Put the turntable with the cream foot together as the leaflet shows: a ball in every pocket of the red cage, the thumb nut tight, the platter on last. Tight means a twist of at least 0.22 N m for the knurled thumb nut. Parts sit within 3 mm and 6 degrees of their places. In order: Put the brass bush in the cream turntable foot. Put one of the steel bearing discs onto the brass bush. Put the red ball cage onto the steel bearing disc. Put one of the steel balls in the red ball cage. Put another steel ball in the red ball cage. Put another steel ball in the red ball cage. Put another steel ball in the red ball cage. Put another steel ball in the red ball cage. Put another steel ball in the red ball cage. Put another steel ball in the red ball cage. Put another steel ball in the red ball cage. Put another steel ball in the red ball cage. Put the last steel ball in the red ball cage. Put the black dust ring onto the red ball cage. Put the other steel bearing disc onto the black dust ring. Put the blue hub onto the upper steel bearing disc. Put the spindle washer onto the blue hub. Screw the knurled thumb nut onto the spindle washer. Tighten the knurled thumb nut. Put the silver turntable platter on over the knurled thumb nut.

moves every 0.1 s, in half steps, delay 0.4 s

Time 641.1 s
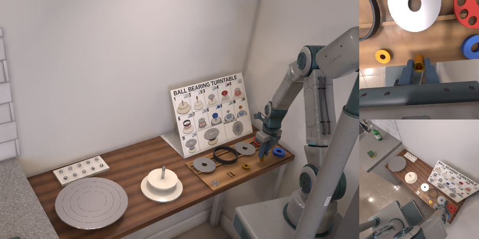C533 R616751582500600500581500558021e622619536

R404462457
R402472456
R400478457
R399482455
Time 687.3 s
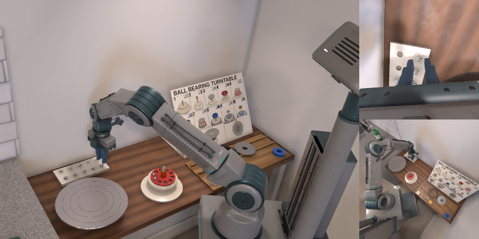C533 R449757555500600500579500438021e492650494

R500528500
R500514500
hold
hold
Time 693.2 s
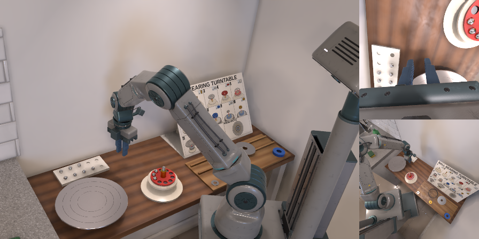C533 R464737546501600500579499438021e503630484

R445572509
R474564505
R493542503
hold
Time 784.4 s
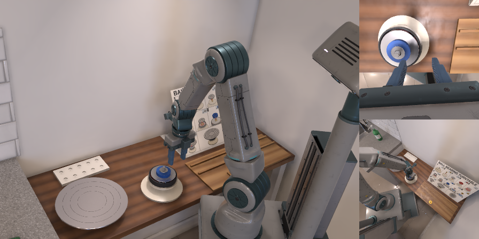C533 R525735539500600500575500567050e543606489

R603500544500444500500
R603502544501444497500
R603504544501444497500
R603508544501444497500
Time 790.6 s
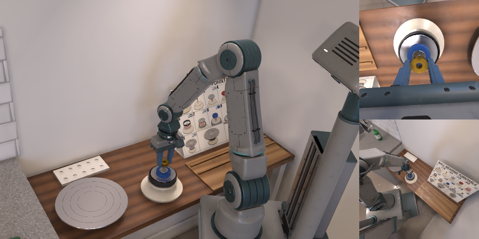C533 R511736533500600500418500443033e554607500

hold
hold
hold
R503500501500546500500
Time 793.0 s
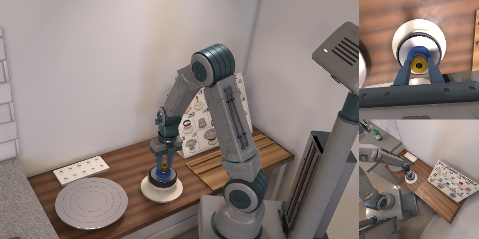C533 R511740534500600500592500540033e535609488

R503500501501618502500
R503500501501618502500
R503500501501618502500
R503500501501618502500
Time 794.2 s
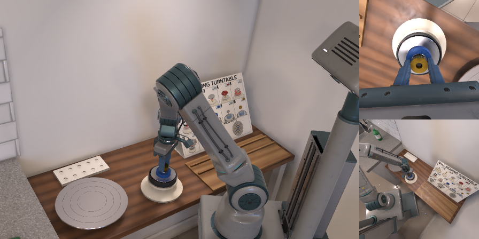C533 R511740534500600500449500414033e513619472

hold
R501500502500498500510
hold
hold
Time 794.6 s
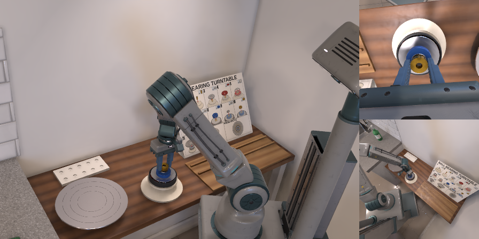C533 R511740534500600500418500443033e507623468

hold
R501498497500492500500
R502500499500454500500
R500500500500412500500
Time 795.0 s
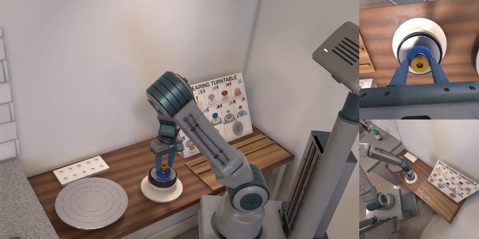C533 R511740534500600500418500443043e507623468

R501500502500388500500
R500498500500382500500
R500500500502382499500
R500500500502384499500
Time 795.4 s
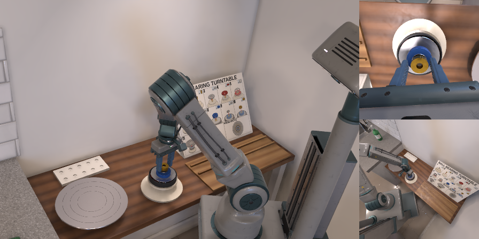C533 R512740534500600500432500427043e509622469

R500500500500384500500
R500498500499382498500
R500498500502382499500
R500500500502382499500
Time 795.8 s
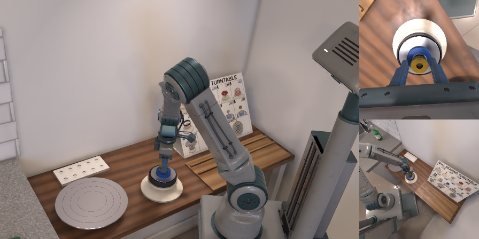C533 R511740534500600500508500400043e518616475

R500500500500384500500
R501500502499384498500
R500500500499384498500
R500500500502382499500
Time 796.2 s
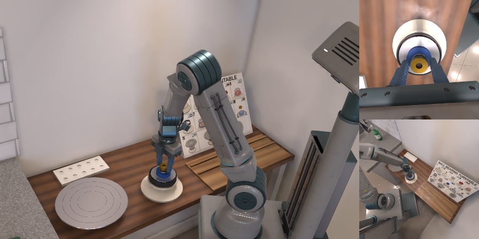C533 R511740534500600501580500440043e525612481

R500500500502382499500
R500500500500382500500
R500500500499384498500
R500498500501384497500
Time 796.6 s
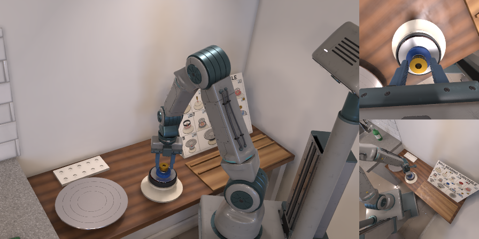C533 R511740534500600500598500518043e532610486

R500500500502382499500
R500500500500382500500
R500500500500384500500
R500500500502384499500
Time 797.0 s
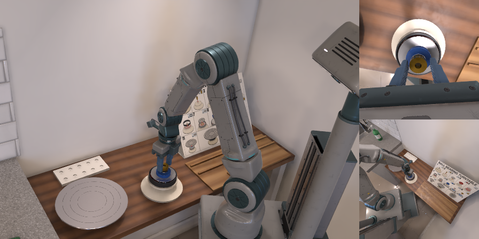C533 R511740534500600500552500585043e537609490

R502500499502382499500
R500500500501382497500
R500500500499382498500
R500500500499384498500
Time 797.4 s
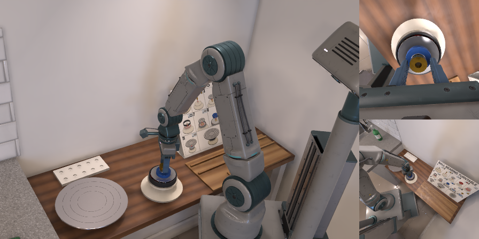C533 R511740534500600500472500596043e542608494

R500500500500384500500
R500500500500382500500
R500500500500382500500
R500500500502390499500e515502513
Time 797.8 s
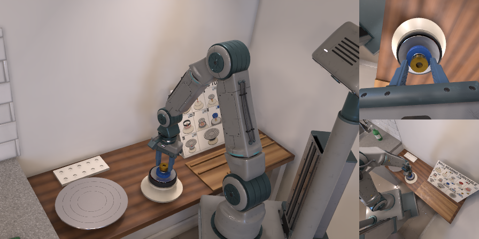C533 R511740534500600500409500543043e546609498

R500500500502430499500
R501500497500472500500
R502500499
hold
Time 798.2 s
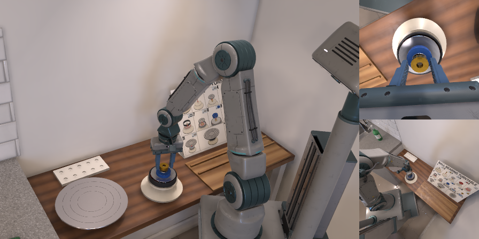C533 R511740534500600500412500453043e551609503

R498500501500502500483
hold
hold
hold
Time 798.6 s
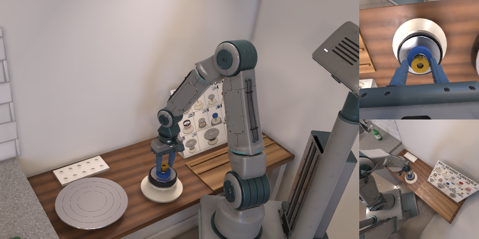C533 R512740534500600500418500443043e552609503

R503500501500508500492
R503500501500546500500
R503500501500590500500
R501500502500614500500
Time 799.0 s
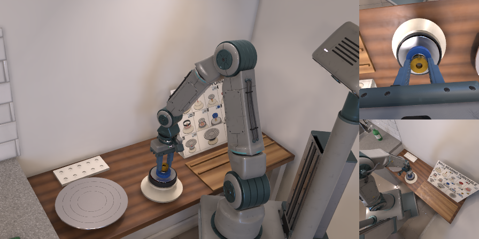C533 R511740533500600500418500443032e552609503

R501500502498618501500
R501500502499620503500
R503500501501620502500
R503500503501620502500
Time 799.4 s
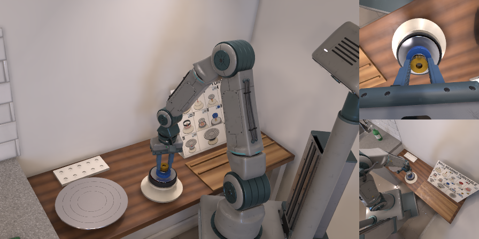C533 R511740533500600500402500480032e550609502

R503500503501620502500
R503500503501620502500
R503500503501620502500
R503500501501620502500
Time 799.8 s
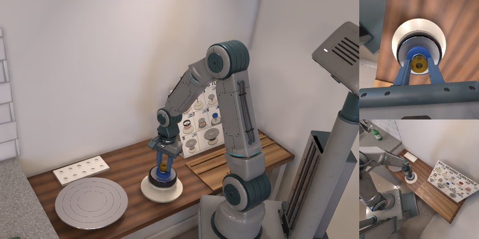C533 R511740533500600500420500559032e545609498

R503500501501620502500
R503500501501620502500
R503500501500618500500
R503500501500618500500
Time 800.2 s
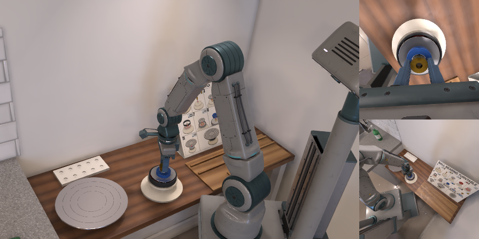C533 R511741533500600500491500600032e541609494

R503500501500620500500
R503500501499620503500
R503500501499618503500e469508474
R503500501499618503500
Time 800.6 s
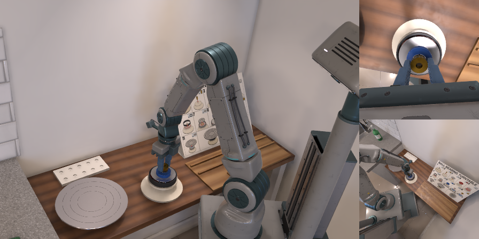C533 R511741534500600500575500566032e536609489

R503500501498620501500
R503500501499620503500
R503500501501618502500
R503500501500618500500
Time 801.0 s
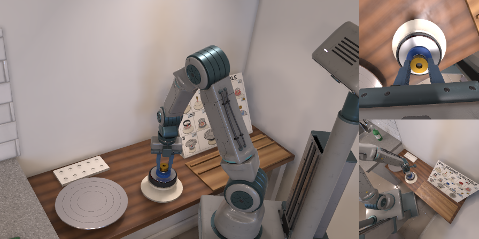C533 R511741534500600500600500499032e531610486

R503500501501618502500
R503500501501618502500
R503500501500620500500
R503500501500620500500
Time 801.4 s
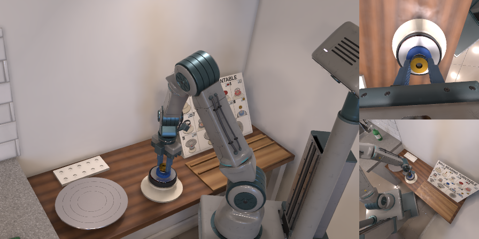C533 R511741534500600500566499425032e524613481

R503500501500618500500
R501500502500618500500
R501500502500610500500
R501498502501572502500
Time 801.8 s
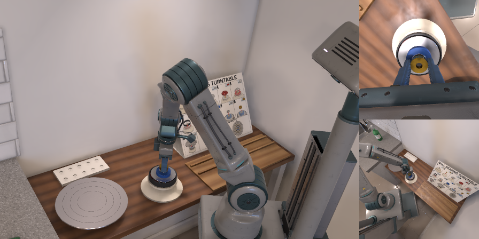C533 R511741534500600500478500403032e515618473

R501498502501530502500
hold
hold
R501498502500500500510
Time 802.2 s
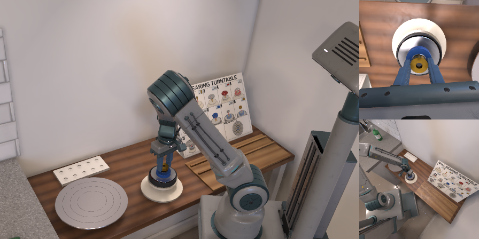C533 R511741534500600500421500438032e508623468

hold
hold
hold
R500500500500492500500
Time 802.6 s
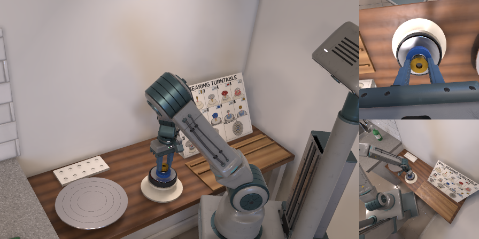C533 R511741534500600500418500443032e507624467

R502500499500452500500
R502500499500410500500
R502500499500388500500
R500500500500382500500
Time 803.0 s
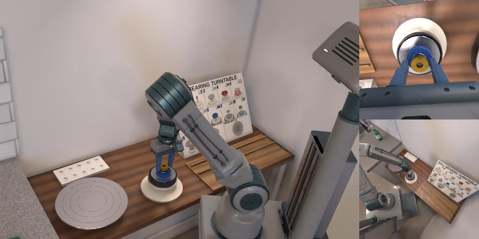C533 R511741534500600500419500442042e507624468

R498500501500382500500
R500500500502382499500
R500500500502384499500
R500500500502384499500
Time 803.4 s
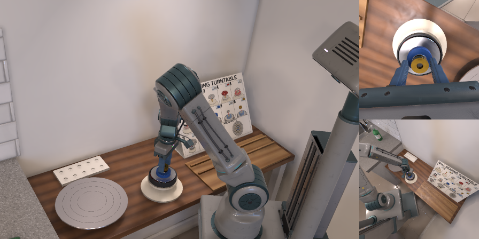C533 R512741534500600500466500406042e513619472

R501498502499382498500
R500498500499382498500
R500500500500382500500
R500500500500384500500
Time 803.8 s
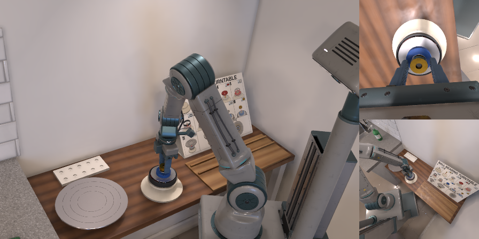C533 R511741534500600500548500412042e521614478

R500500500502384499500
R500500500502382499500
R500500500502382499500
R500500500499384498500
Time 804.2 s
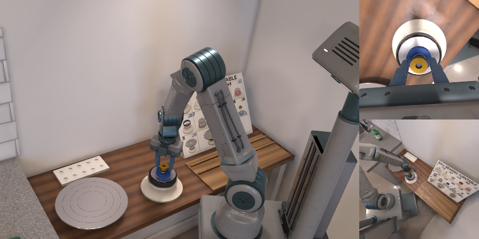C533 R512741534500600500599500487042e530611485

R500500500499384498500
R500500500502382499500
R500500500502382499500
R500500500502382499500
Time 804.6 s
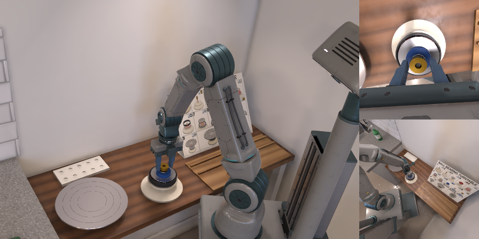C533 R511741534500600501582500557042e534610488

R500500500499384498500
R502500499499384498500
R500500500500384500500
R500500500502382499500
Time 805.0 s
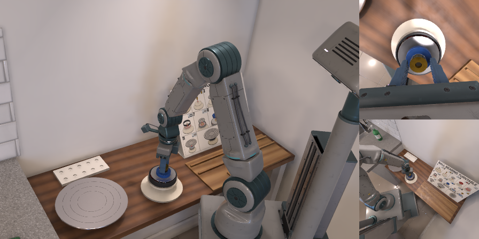C533 R511741534500600500512500599042e539609492

R500500500502382499500
R500500500502382499500
R500500500500384500500
R500500500499384498500
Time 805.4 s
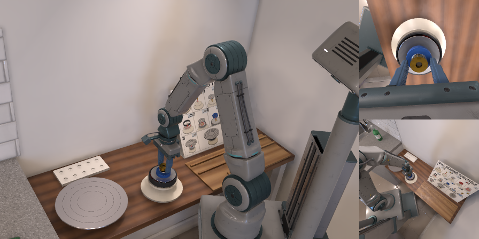C533 R511741534500600500435500576042e544609497

R500500500499382498500
R500500500500390500500
R502500499500430500500
R502500499500472500500
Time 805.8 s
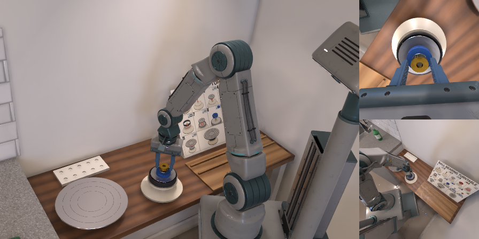C533 R511741534500600500400500503042e548609500

hold
hold
R500500500500500500484
hold
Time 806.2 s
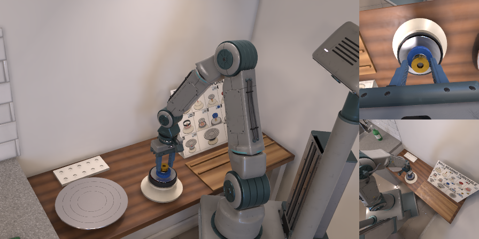C533 R512741534500600500418500443042e552609504

hold
hold
R503500501502510499500e492498492
R503500501500548500492
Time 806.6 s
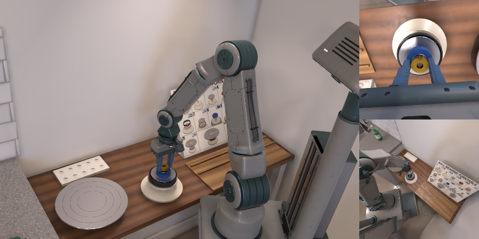C533 R511741533500600500418500442032e552609504

R501500502500590500500
R501500502500614500500
R501500502500618500500
R501500502501618502500
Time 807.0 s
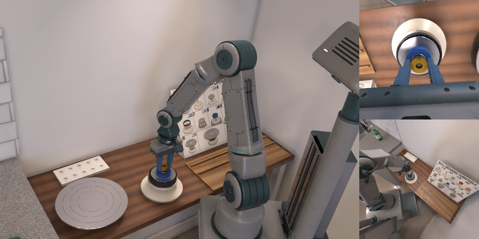C533 R511741533500600500415500447033e552609504

R503500503499618503500
R503500503499620503500
R503498503501620502500
R503498503500618500500
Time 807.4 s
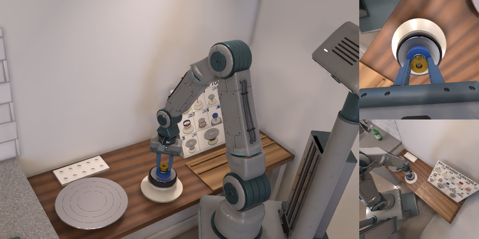C533 R511741533500600500402500522032e547609500

R503498501500618500500
R503498501501618502500
R503498501501618502500
R503498501500618500500
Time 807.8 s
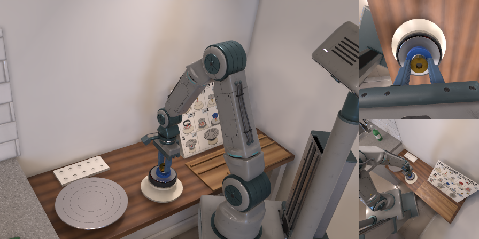C533 R511741533500600500451500587032e543609497

R503498501500620500500
R503498501500620500500e471504474
R503498501498618501500
R503498501499618503500
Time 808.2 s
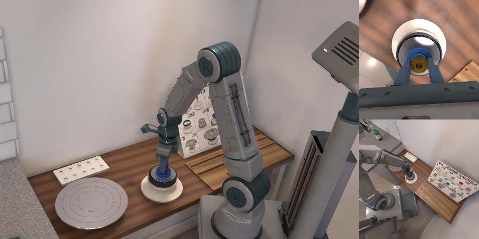C533 R511741533500600500532500595032e539609493

R503498501499618503500
R503498501499618503500
R503498501499618503500
R503498501499618503500
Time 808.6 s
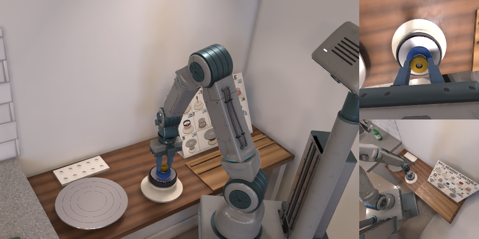C533 R511741534500600500592500539032e533610488

R503498501501618502500
R503498501501618502500
R503498501501618502500
R503498501501618502500e457522467
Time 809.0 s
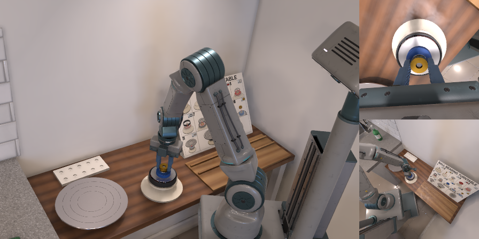C533 R511741534500600500591500458032e528611484

R503498501500618500500
R501498502500618500500
R501498502500618500500
R501498502500618500500
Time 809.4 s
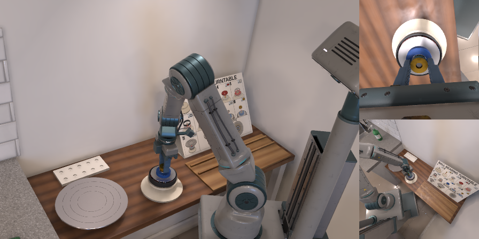C533 R511741534500600500530500405032e521614478

R501498502500612500500
R501498502500572500500
R501498502500528500500
hold
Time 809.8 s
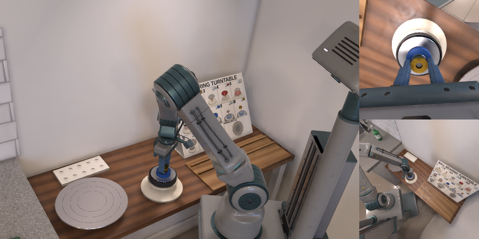C533 R511741534500600500440500420032e510621470

hold
R501498502500500500510
hold
hold
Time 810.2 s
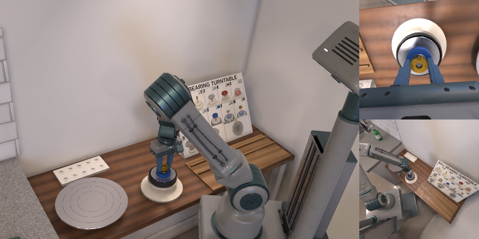C533 R511741534500600500418500443032e506624467

hold
hold
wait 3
R502500499500492500500
R502500499500452500500
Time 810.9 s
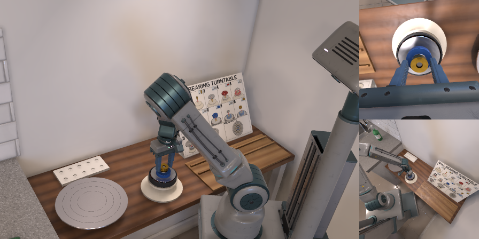C533 R511741534500600500418500443042e506624467

R500500500500410500500
R500500500500388500500
R500500500500384500500
R500500500500382500500
R500500500502382499500
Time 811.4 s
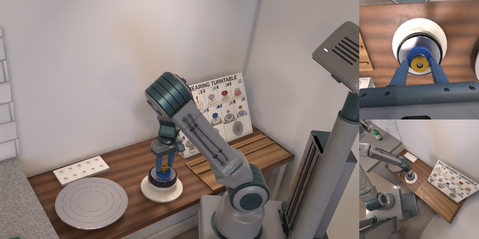C533 R512741534500600500426500433042e508623468

R500498500502382499500
R500498500502382499500
R500500500500384500500
R500500500499384498500
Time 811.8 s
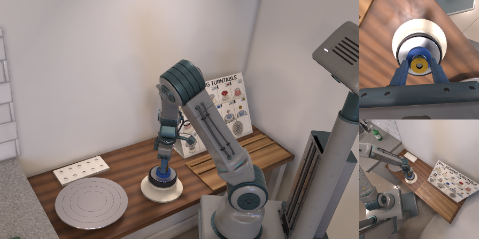C533 R511741534500600500498500400042e516617475

R500500500499384498500
R500500500502382499500
R500500500502382499500
R500498500499382498500
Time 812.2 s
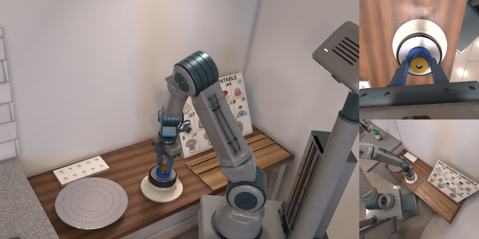C533 R511741534500600500573500431042e524613481

R500498500499384498500
R500500500500384500500
R502500499502384499500
R500500500502382499500
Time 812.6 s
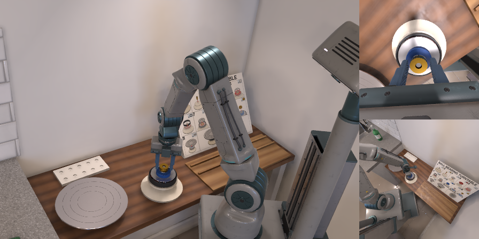C533 R512741534500600500600500508042e531610486

R500500500500382500500
R500500500499382498500
R500500500501384497500
R500500500502384499500
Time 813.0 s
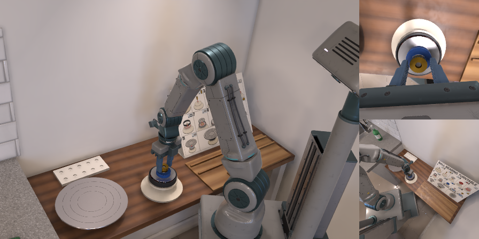C533 R511741534500600500561500579042e536609491

R500500500500384500500
R501500502500382500500
R500500500500382500500
R500500500502382499500
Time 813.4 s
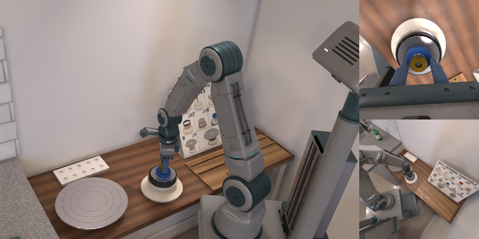C533 R511741534500600500481500598042e541609495

R502500499501382497500
R500500500501382497500
R500500500500384500500
R500500500500392500500e517504514
